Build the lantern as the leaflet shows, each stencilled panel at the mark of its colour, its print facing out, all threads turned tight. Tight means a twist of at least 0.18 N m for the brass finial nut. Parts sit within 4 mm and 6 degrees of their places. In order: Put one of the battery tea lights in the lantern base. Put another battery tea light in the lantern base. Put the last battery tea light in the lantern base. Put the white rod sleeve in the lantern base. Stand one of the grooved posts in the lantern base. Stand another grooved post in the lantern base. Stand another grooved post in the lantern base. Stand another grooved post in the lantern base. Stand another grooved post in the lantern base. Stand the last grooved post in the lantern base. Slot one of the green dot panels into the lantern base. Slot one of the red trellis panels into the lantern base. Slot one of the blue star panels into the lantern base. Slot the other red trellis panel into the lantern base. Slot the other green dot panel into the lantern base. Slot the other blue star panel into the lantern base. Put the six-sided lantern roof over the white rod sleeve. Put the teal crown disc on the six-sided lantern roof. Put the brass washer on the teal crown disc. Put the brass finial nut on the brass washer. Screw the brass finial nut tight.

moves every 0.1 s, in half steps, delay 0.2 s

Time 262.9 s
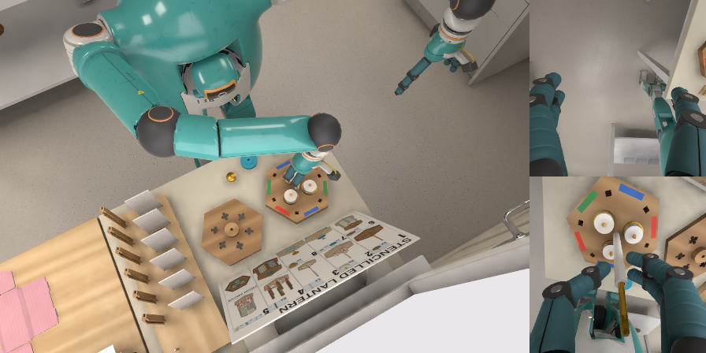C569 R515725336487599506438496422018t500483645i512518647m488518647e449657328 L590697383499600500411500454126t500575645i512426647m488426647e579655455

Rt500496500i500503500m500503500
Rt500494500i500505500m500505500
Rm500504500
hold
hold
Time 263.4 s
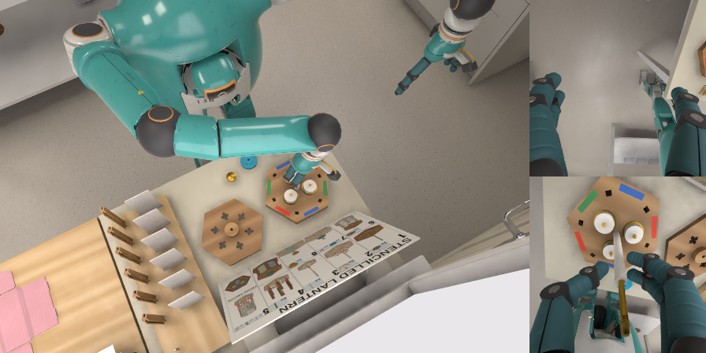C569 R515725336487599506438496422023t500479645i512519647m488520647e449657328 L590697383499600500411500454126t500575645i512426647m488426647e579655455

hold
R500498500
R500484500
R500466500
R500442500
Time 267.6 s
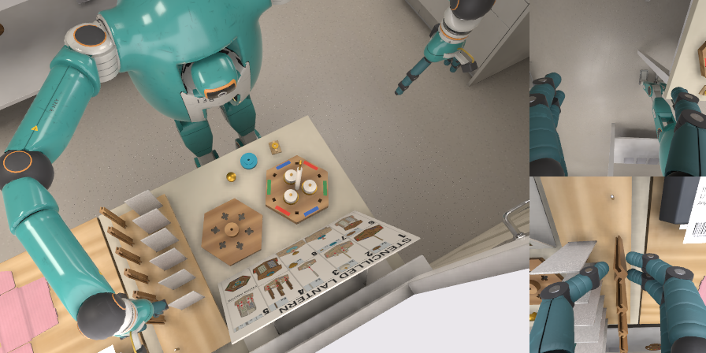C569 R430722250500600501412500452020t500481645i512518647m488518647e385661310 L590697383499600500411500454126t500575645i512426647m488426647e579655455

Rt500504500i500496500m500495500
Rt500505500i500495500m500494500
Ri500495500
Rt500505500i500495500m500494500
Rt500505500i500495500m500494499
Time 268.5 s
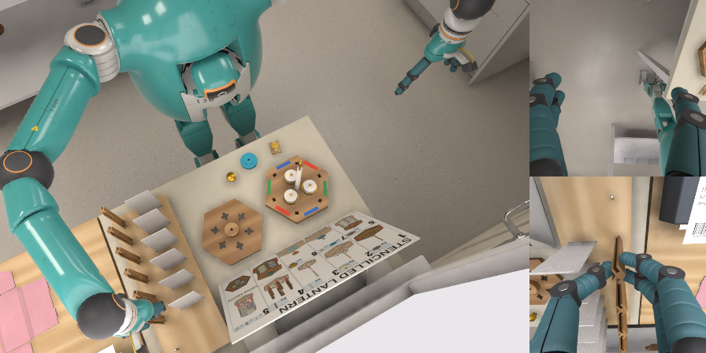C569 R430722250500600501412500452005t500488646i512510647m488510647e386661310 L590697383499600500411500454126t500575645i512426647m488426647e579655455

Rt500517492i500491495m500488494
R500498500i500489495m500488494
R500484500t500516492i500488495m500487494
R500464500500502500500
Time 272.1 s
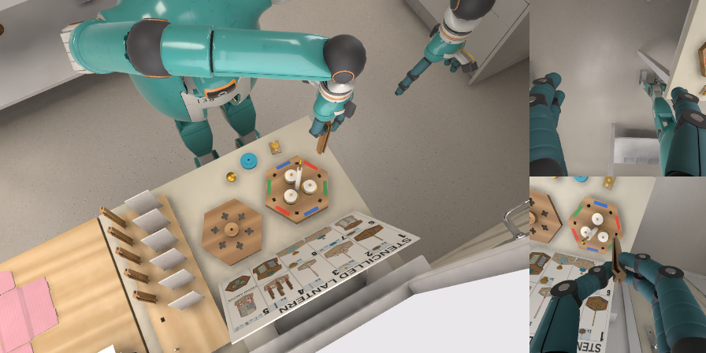C569 R529691345502600504574496567001t500490645i512509646m488508646e454630350 L590697383499600500411500454126t500575645i512426647m488426647e579654455

R503590497499528498500
R500574500499522498500
R498550501500512500500
R497532499500506500500
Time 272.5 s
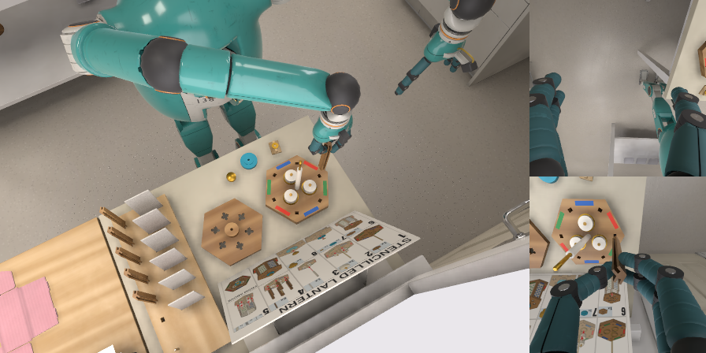C569 R531711345503600503587496549001t500490645i512509646m488508646e456635347 L590697383499600500411500454126t500575645i512426647m488426647e579654455

R500516500
R500506500
hold
hold
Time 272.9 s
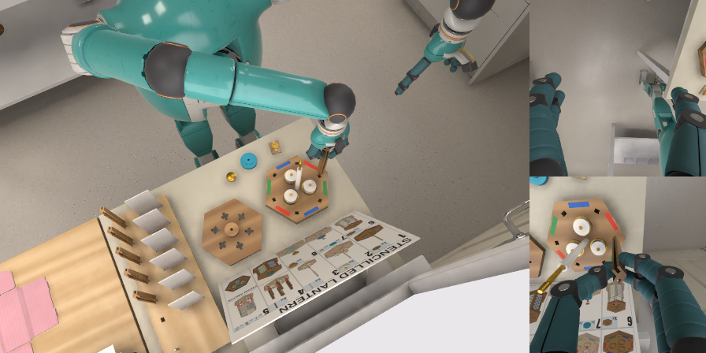C569 R530716345503600503588496547001t500490645i512509646m488508646e456637346 L590697383499600500411500454126t500575645i512426647m488426647e579654455

hold
R500502500
R500508500500502500500
R500510500
R500510500498502501500
R499510498
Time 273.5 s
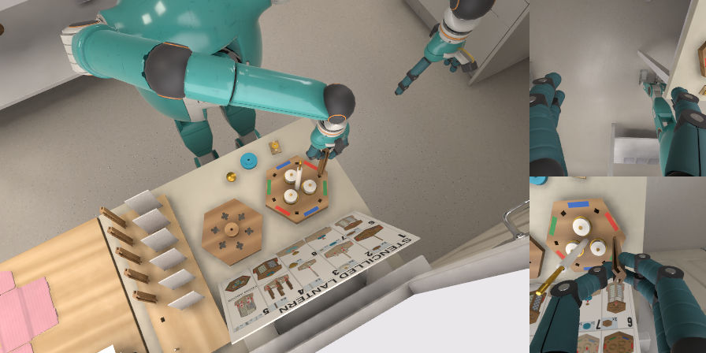C569 R530717345503600503589496546001t500490645i512509646m488508646e457638346 L590697383499600500411500454126t500575645i512426647m488426647e579654455

R500510500
R500512500
R500512500
R500512500
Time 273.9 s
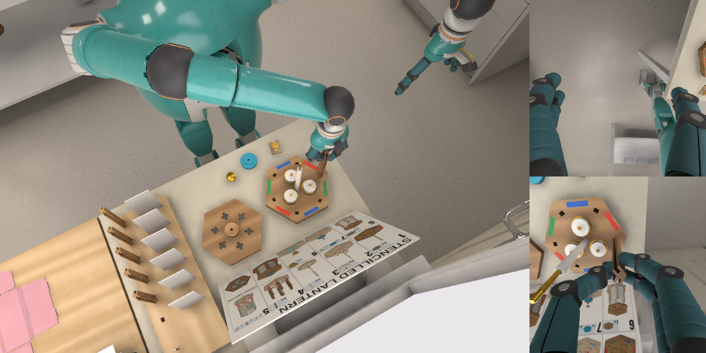C569 R530719345503600502589496545001t500490645i512509646m488508646e457638346 L590697383499600500411500454126t500575645i512426647m488426647e579654455

R500510500
R500510500
R500512500
R500512500
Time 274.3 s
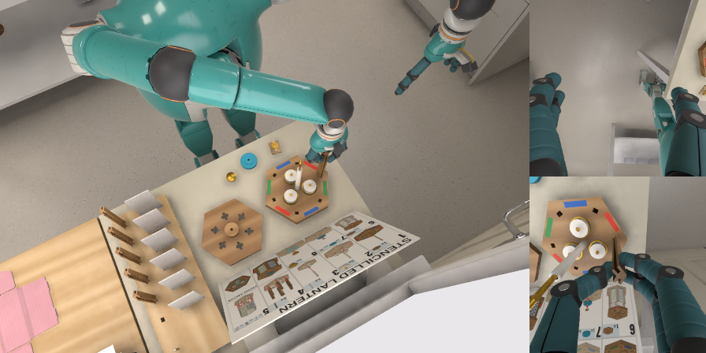C569 R530721344503600502589496545001t500490645i512509646m488508646e458640346 L590697383499600500411500454126t500575645i512426647m488426647e579654455

R500508500
hold
R500500500
hold
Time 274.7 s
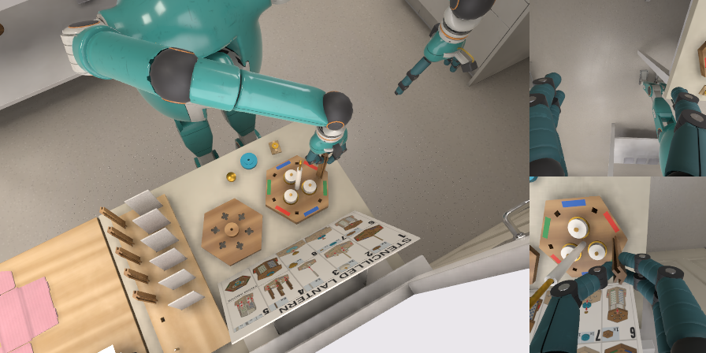C569 R530723344503600502589496545001t500491645i512509646m488508646e458640346 L589697383499600500411500454126t500575645i512426647m488426647e579654455

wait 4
Rt500512495i500490496m500490496
Rt500505498i500496498m500496498
Rt500499500i500501500m500501500
Rt500498500i500502500m500502500
Rt500497500i500503500m500503500
Rt500496500i500504500m500504500
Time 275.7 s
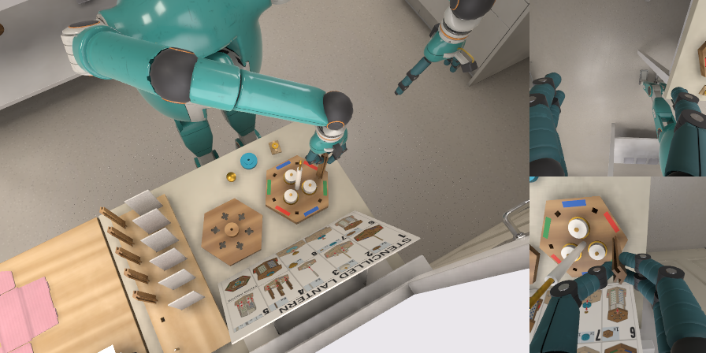C569 R530723344503600502589496545004t500489645i512510647m488510647e458640346 L590697383499600500411500454126t500575645i512426647m488426647e579654455

Rt500488500i500511500m500511500
Rt500490500
hold
hold
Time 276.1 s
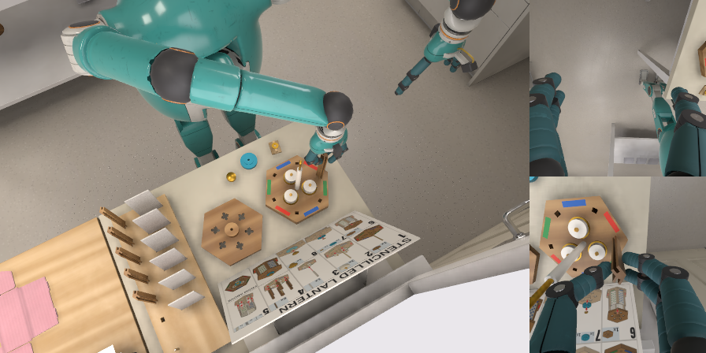C569 R530723344503600502589496545019t500481645i512517647m488517647e458640346 L590697383499600500411500454126t500575645i512426647m488426647e579654455

hold
hold
R500498500
R500484500
R499470498
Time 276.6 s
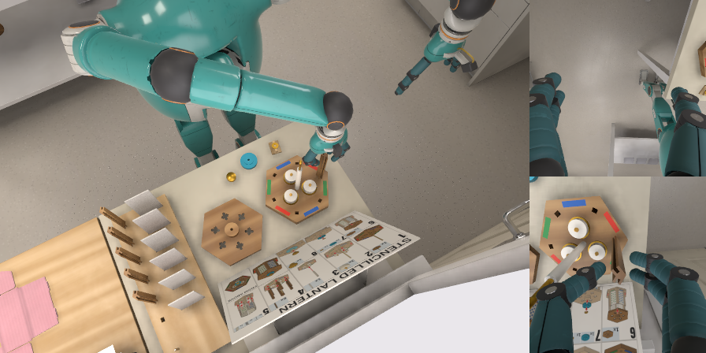C569 R530723344503600502589496545028t500477645i512522647m488522647e458640346 L590697383499600500411500454126t500575645i512426647m488426647e579654455

R494458481500492500500
R486454461500478500500
R470468430500460500500
R452488406500446500500
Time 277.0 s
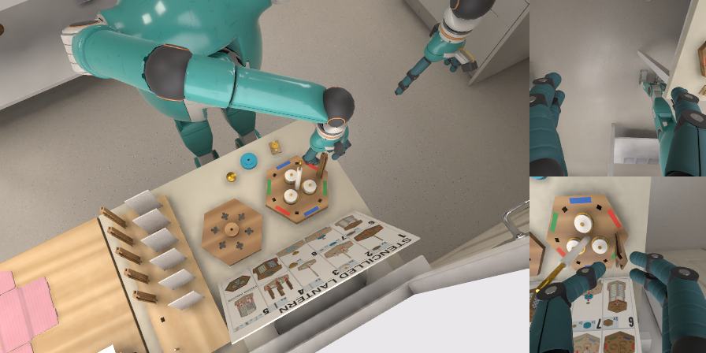C569 R529714340503600502585496552028t500477645i512522647m488522647e455637344 L590697383499600500411500454126t500575645i512426647m488426647e579654455

R433500406500434500500
R419500416498426501500
R410500427498422501500
R408500432499420503500
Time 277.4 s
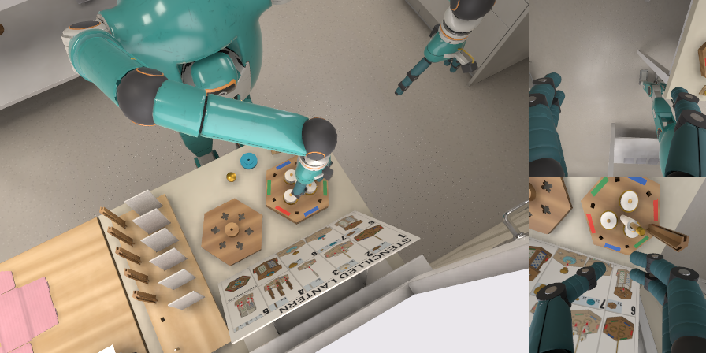C569 R515713320502600503551496586028t500477645i512522647m488522647e442638331 L590697383499600500411500454126t500575645i512426647m488426647e579654455

R407502437499420503500
R409500443498418501500
R410500446498418501500
R410500446500418500500
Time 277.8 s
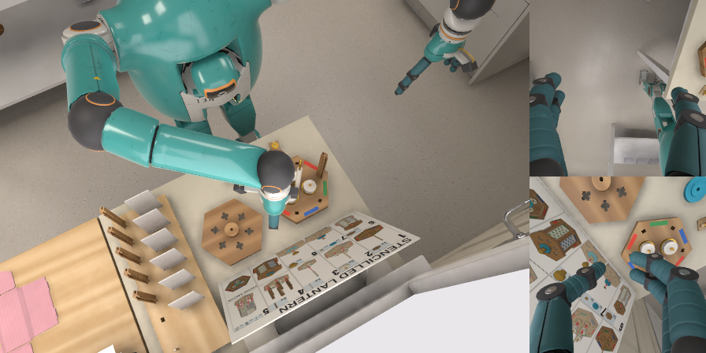C569 R495713306500600502492498600028t500477645i512522647m488522647e423638321 L590697383499600500411500454126t500575645i512426647m488426647e579654455

R410500446500418500500e422508478
R410502446498418501500e424506486
R410500446498418501500
R409498444500418500500
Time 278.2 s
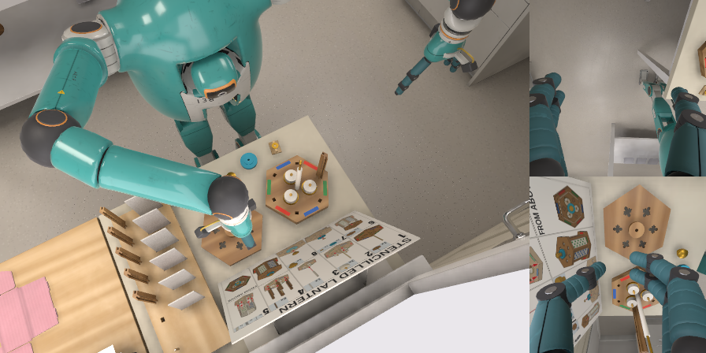C569 R477713296500600502441498581028t500477645i512522647m488522647e409640316 L590697383499600500411500454126t500575645i512426647m488426647e579655455

R404502442500418500500
R404502442497418499500
R402500441498418501500
R400500441500422500500
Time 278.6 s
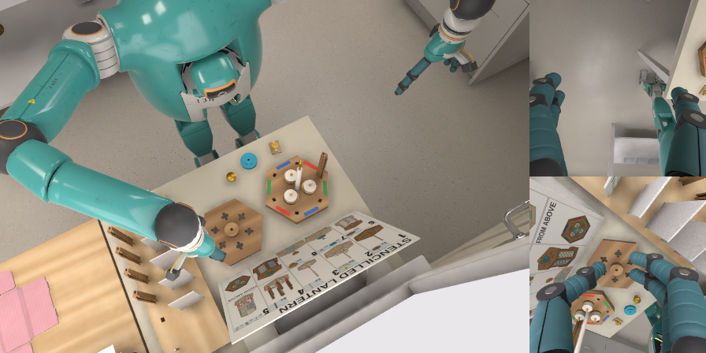C569 R454713281500600500403500524028t500477645i512522647m488522647e387645314 L590697383499600500411500454126t500575645i512426647m488426647e579654455

R402500441500430500500e444512509
R409500444500440500500
R425500454500452500500
R438502463500464500500
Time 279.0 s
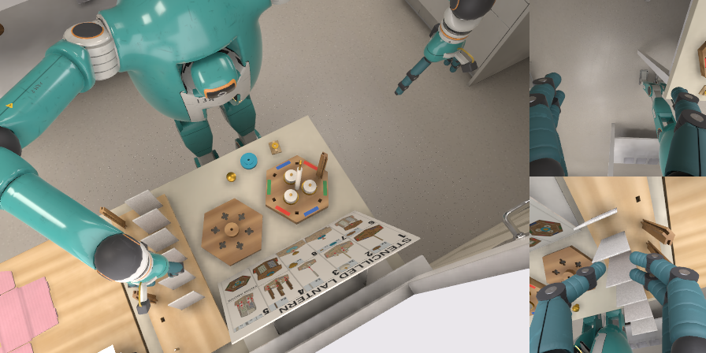C569 R433713268500600500404500471028t500477645i512522647m488522647e375648316 L589697383499600500411500454126t500575645i512426647m488426647e579654455

R459504475500478500500
R477506486500488500500
R491504492
R497502497
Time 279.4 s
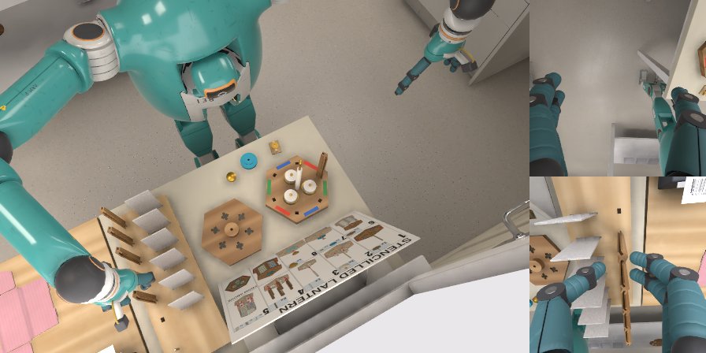C569 R423713262501600501412501453028t500477645i512522647m488522647e371650317 L589697383499600500411500454126t500575645i512426647m488426647e579654455

hold
hold
R502510499i500499500m500499500
R504522499498498501500t500504499i500496499m500496499
R503532497t500503500i500497500m500496500
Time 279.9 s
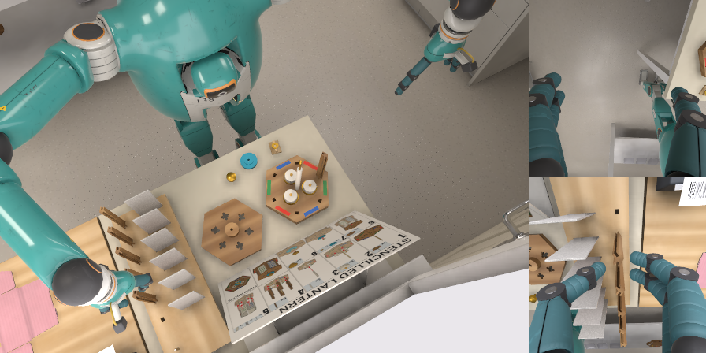C569 R422714262501600500412501453028t500477645i512522647m488522647e371651316 L590697383499600500411500454126t500575645i512426647m488426647e579654455

R503534497t500503499i500497499m500497499
R502528499t500509497i500493498m500493498
R500520500t500501500i500499500m500499500
R500510500t500505499i500496499m500496499
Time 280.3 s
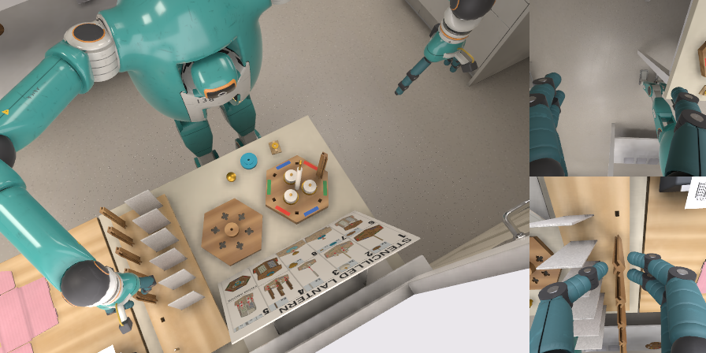C569 R423721261500600500412500452021t500480644i512519646m488518646e371653315 L590697383499600500411500454126t500575645i512426647m488426647e579654455

Rt500498502i500501501m500501501
Rt500497502i500502501m500502501
hold
Rt500502501i500498501m500497501
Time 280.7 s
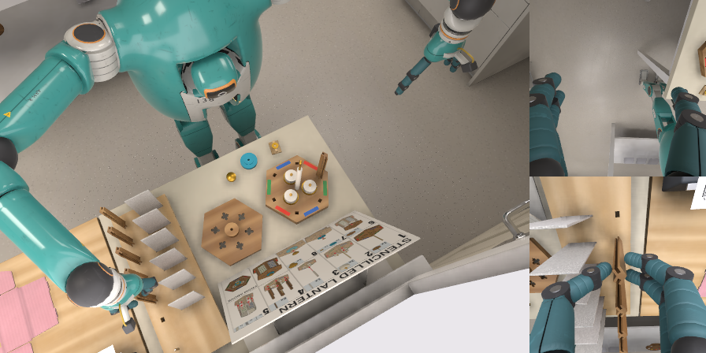C569 R423722261500600500412500452015t500484644i512516646m488515646e371654315 L590697383499600500411500454126t500575645i512426647m488426647e579654455

Rt500505500i500496500
Rt500506500i500495500m500495500
Rt500506500i500495500m500494500
Rt500505500i500495500m500494500
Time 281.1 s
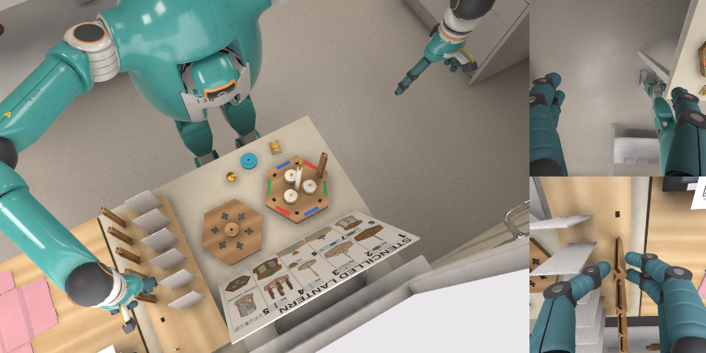C569 R423722261500600500412500452013t500485646i512515647m488514647e371654315 L590697383499600500411500454126t500575645i512426647m488426647e579654455

Rt500505500i500495500m500494500
Rt500501500i500495500m500499500
Rt500505498i500498499m500496498
Rt500511495i500494497m500491496
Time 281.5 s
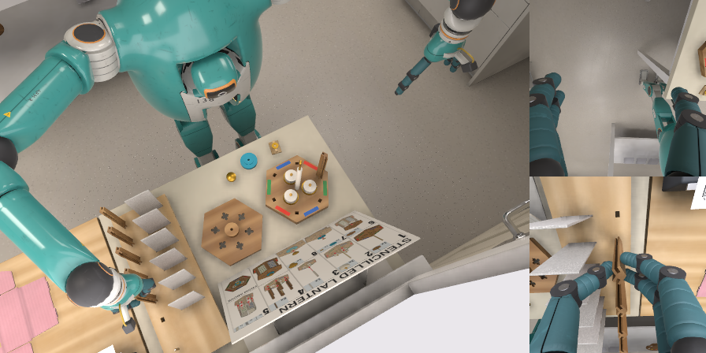C569 R423722261500600500412500452004t500489646i512511647m488510648e371654315 L590697383499600500411500454126t500575645i512426647m488426647e579654455

Rt500517492i500490495m500487494
R500498500t500517492i500488495m500487494
R500484500t500516492i500488495m500486494
R500466500
